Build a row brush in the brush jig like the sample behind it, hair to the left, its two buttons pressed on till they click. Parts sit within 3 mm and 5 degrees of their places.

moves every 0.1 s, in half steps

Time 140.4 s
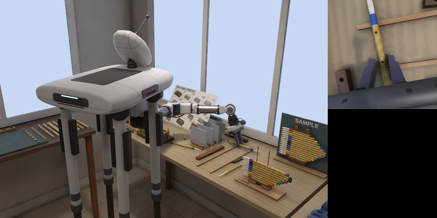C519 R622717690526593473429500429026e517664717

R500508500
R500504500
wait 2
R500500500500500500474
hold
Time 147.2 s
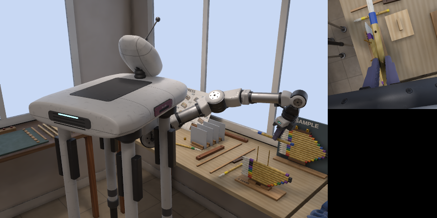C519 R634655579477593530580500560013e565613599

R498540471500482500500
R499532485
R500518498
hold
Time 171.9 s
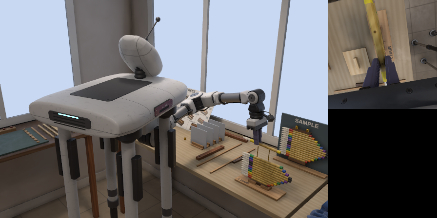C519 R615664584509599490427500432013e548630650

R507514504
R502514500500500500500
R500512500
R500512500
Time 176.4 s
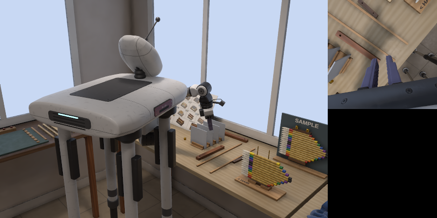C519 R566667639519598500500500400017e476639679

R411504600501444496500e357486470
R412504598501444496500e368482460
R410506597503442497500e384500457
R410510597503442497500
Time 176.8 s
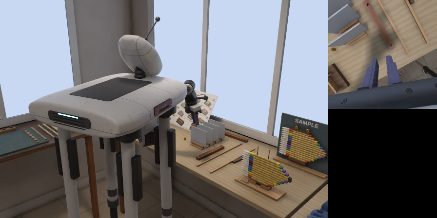C519 R546668661521597509544499410017e449638672

R409512599502440498500
R410512597503440497500
R410516597505440497500
R410518597505442497500
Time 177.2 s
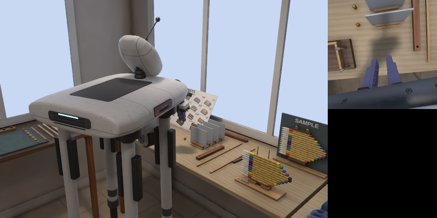C519 R527671682518596520577499436017e431641662

R408520597504442499500
R408522595504442499500e460516467
R408524595506442499500
R410526595506444501500
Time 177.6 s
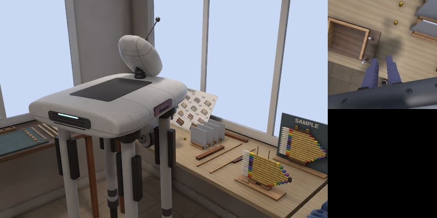C519 R508675701509596528596499472017e422644655

R408528595506446501500
R409530593506446501500
R409532591506448501500
R411532591504450501500
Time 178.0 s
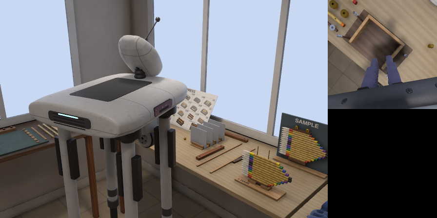C519 R490682720496595532599500510017e419645652

R413534592504454501500
R413536592506456501500
R413538592506458501500
R413538590504460501500
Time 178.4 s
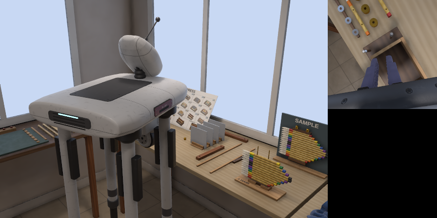C519 R471689739486594532591500541017e420647654

R416540588503464503500
R418544587503468503500
R430546577503474503500
R444546562504480501500
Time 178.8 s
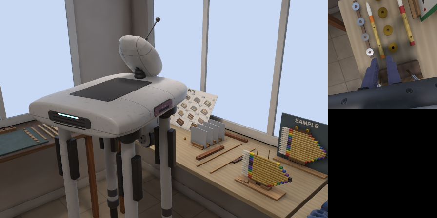C519 R454698756477593528579500562017e426650659

R467540540502490500500
R488534520502496500500
R503520507
hold
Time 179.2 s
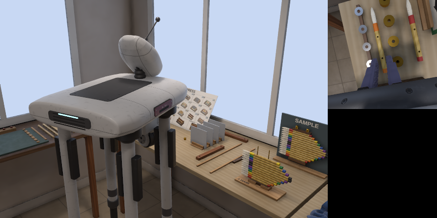C519 R449705761475593528575500566017e429653661

R502500500
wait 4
R502500500
hold
hold
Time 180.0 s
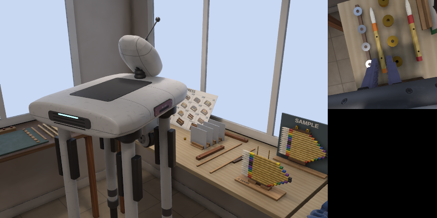C519 R450705761476593528575500566017e429653661

hold
R498510500
R496520501
R492536500
R490548500
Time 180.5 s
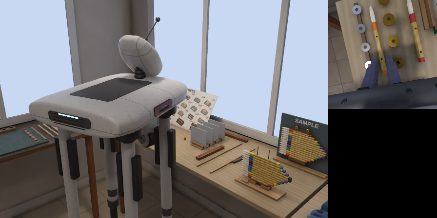C519 R449709761476593528575500566017e429655661

R490558498
R494554499e500534498
R498540500
R500522500
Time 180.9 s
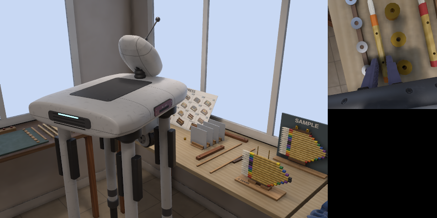C519 R448719761476593528575500566017e429661661

R500510500
hold
hold
R502500500500500500483
hold
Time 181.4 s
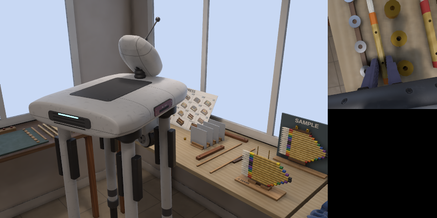C519 R448721761476593528575500566017e429662661

hold
hold
R500496500
R500482500
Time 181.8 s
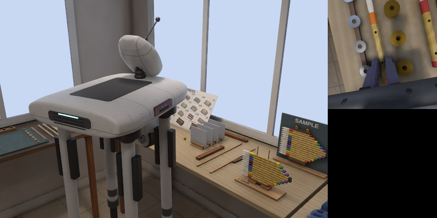C519 R448720761476593528575500566013e429662661

R500462498
R503428495
R510398490
R525384477
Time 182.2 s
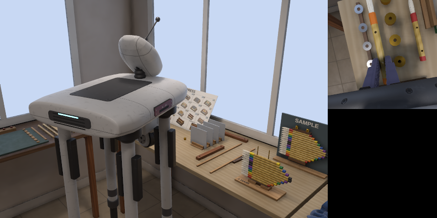C519 R449704759476593529575500566013e428655660

R544390458
R562408438498500500500
R576426422496500499500
R588446412495500497500
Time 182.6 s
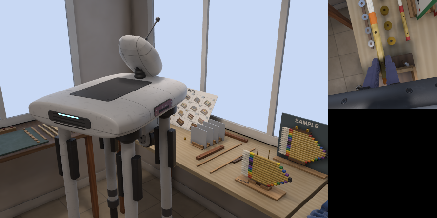C519 R460687749476593528575500566013e425645658

R593458409493500494500
R595466408491500492500e503460497
R596470406490500492500e508432493
R599474402488498489500e511438496
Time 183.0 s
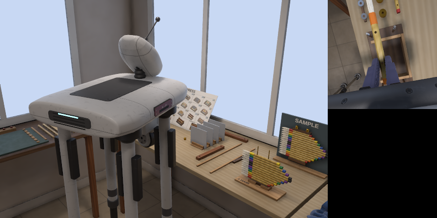C519 R481679727480595523575500566013e425637656

R599478402484498488500e517440497
R600482403483500486500e522456505
R601482401483500484500
R601482399481500484500
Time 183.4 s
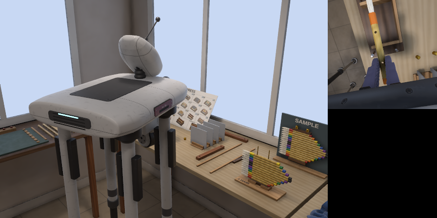C519 R501674707489599513575500566013e428628657

R601482401481500484500
R601484401481500484500
R601484401483500484500
R601484401484500486500
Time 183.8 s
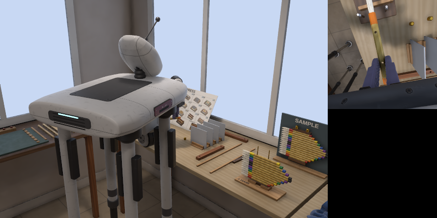C519 R521671687499600501575500566013e435626661

R601484401486500489500e555494532
R600484403490500492500e564490534
R600486405e574486534
R598486404e591482534
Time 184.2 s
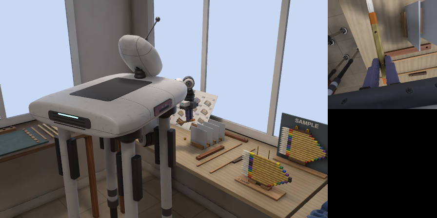C519 R541668668503600496575500566013e448623668

R596486404502498500500e598476529
R596486406505498505500
R593486407509500508500
R593486409512500511500e637454501
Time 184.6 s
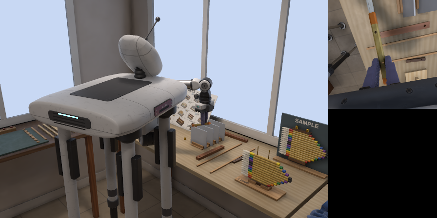C519 R560665649499600501575501566013e471615671

R591486409514500511500e650476497
R593488409516500514500e656472480
R591488409516500514500e654462457
R591486409516500514500e650460440
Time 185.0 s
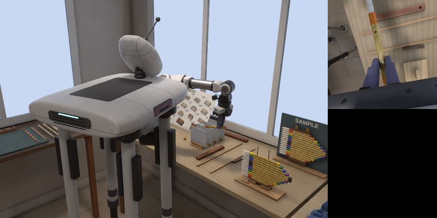C519 R579662630489599512574501567013e502608667

R591486409516500514500e646470429
R591488409516500512500e640482419
R591488407514500511500
R593488407510500508500
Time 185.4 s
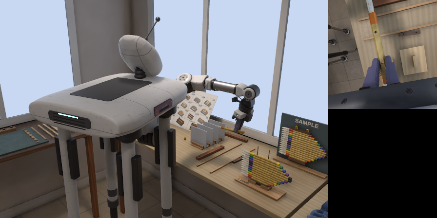C519 R598659612479595522574501567013e531604651

R593488407509502508500
R593492407507502506500
R594492405505500503500
R594494405503500503500
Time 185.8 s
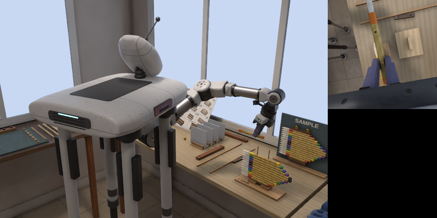C519 R617657592475593527574500567013e553607628

R591498409
R583506419e560534370
R569514435e542528380
R543520460e523518423
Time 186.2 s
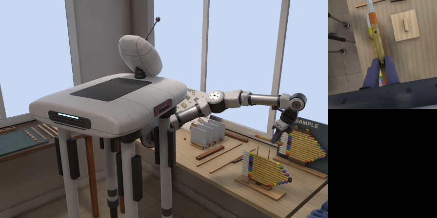C519 R632659577474593527574501567013e566614602

R520524482e513514468
R507516497
R502508500
hold
hold
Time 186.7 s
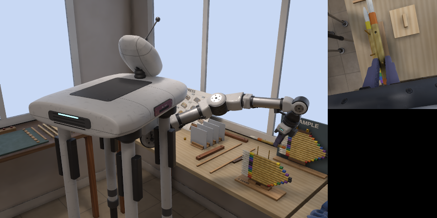C519 R634661576475593527574500567013e567616598

R482504498
R464508496
R456510495
R464512496
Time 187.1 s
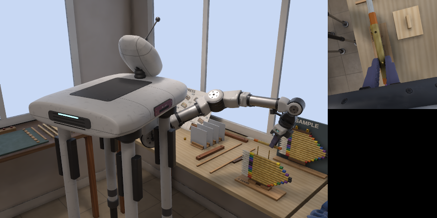C519 R628663575476593528574500567013e565613605

R480512498
R494512499
R500512500
R500512500
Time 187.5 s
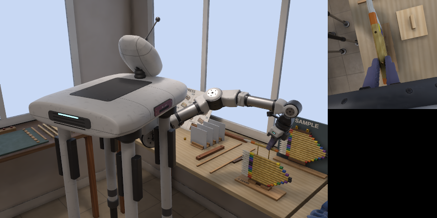C519 R625665575475593527574500567013e564613607

R500512500
R500512500
hold
hold
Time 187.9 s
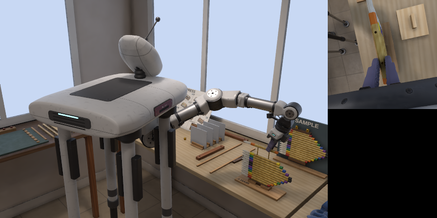C519 R625667575475593527574500567013e564613608

hold
R500514500
R500530500502500500500
R500542500
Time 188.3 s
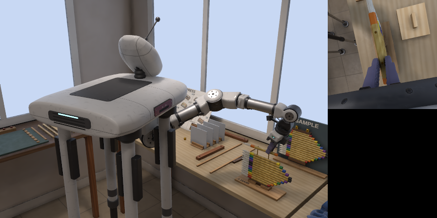C519 R625670575475593528574500567013e564614608

R500544500
R500536500
R498524500
R498512500
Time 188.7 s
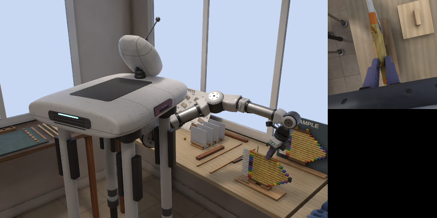C519 R625677575475593528574500567013e565617609

hold
hold
hold
R502502500498500500513
hold
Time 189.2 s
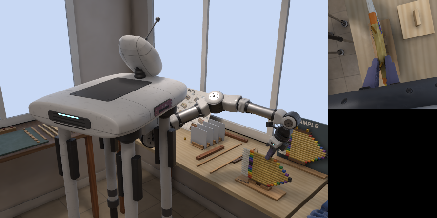C519 R625678575475593528574500567013e566617609

R500500500
hold
hold
hold
R502492498
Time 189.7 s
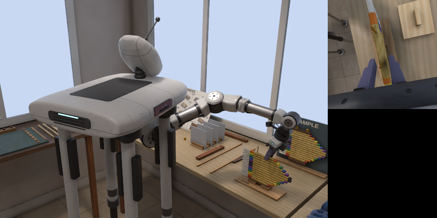C519 R625678575475593528574500567026e565617609

R503476497
R501444496
R500410500
R488404526
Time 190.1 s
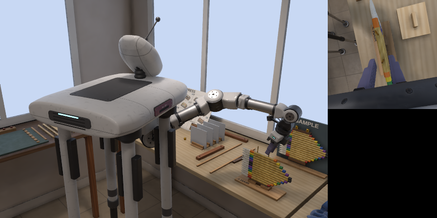C519 R626667574475593528574500567026e564614607

R471428569
R455464607
R447488622
R447504624
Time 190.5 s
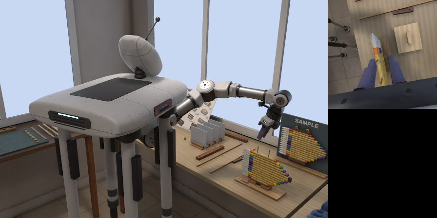C519 R618657592475593527574500567026e554605622

R447510626502500500500e432486598
R445512625e433496594
R445514625e428500587
R443516623e426500578
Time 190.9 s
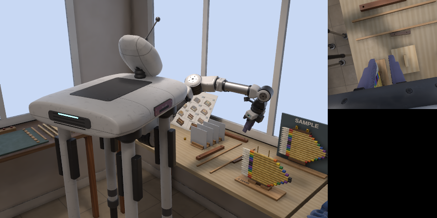C519 R607660618475593528574500567026e540602641

R442518620e428518581
R440518620e426524578
R440518620e421518565
R438516620e417508552
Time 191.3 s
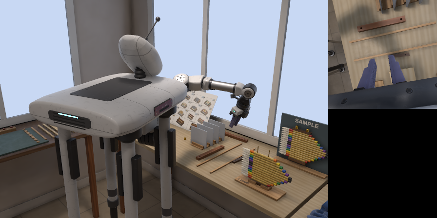C519 R594663643475593527574500567026e524606657

R434518617
R432518616e417514544
R430520616e418534548
R429520614e417536542
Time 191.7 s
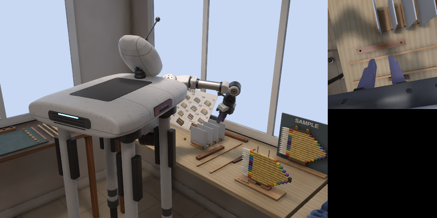C519 R581667667475593527574500567026e506609666

R425520613e418526532
R421518610502500500500
R420518608
R418520605
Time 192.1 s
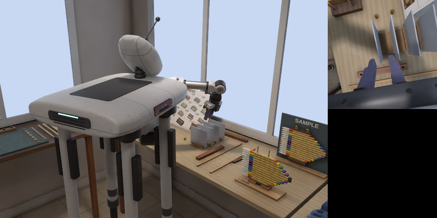C519 R565671689475593528574500567026e489613672

R414520604
R411520602
R409520599
R408520597
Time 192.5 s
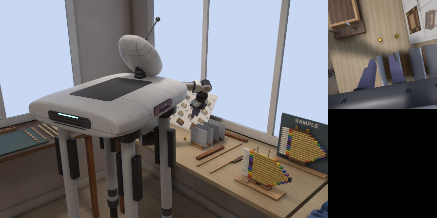C519 R547675710475593527574500567026e474616672

R404520596
R402520594
R401520591502500500500
R401520589
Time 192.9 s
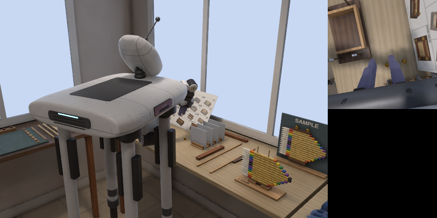C519 R530679727475593527574500567026e462620672

R398520587
R398520587
R396524584
R395526582
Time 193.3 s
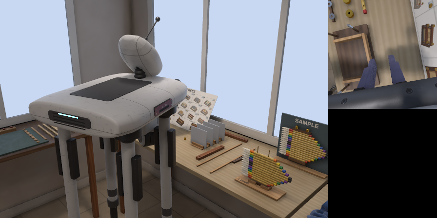C519 R506684747475593527574500567026e454625671

R395526582
R393526581
R393530579
R398540574
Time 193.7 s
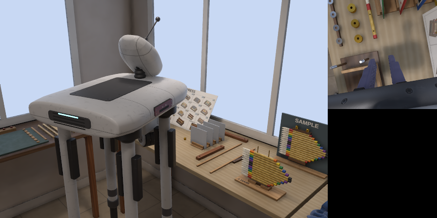C519 R487689762475593527574500567026e451631671

R403554571
R422566559
R451576539
R480572518
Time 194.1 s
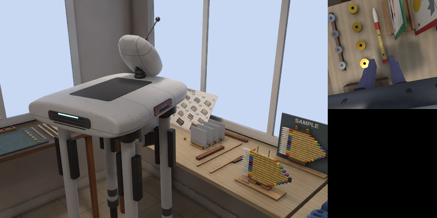C519 R469701775475593527574500567026e453642674

R496554507
R502530502
hold
hold
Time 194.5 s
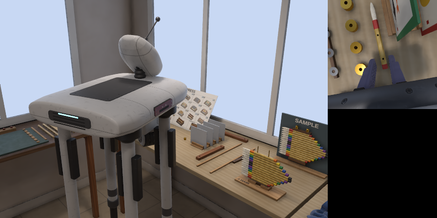C519 R467710776475593528575500567026e454646675

hold
R498512502
R495526503
R495538503
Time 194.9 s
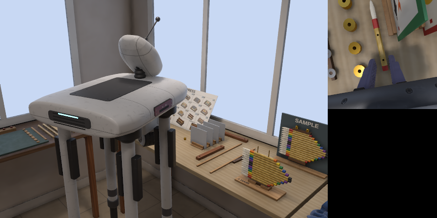C519 R467714777475593528575500567026e454647675

R498536502
R500532500
R502524500
R502516500
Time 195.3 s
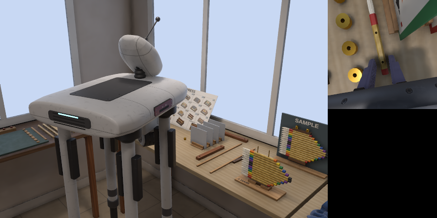C519 R467719777475593528575500567026e454650675

R500510500
hold
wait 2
R500500500500500500474
hold
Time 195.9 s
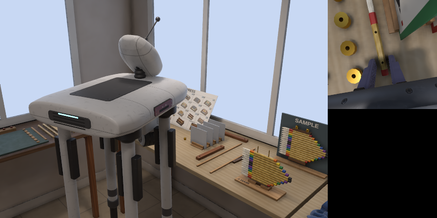C519 R467721777475593528575500567026e455651675

hold
hold
hold
hold
R500490500
